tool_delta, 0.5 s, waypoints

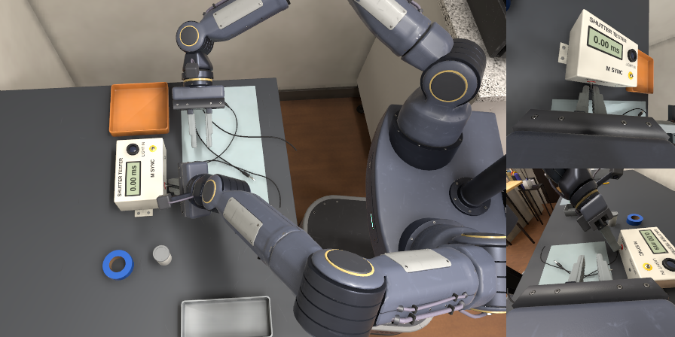R -71 831 440, 8 47 -88, -100 -1 -9, 22. L -130 880 355, -53 75 39, -8 -50 86, 6. Camera 919, 5 91 41, 100 -5 0

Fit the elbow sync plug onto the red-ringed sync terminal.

R500500500 L508501505500501500494
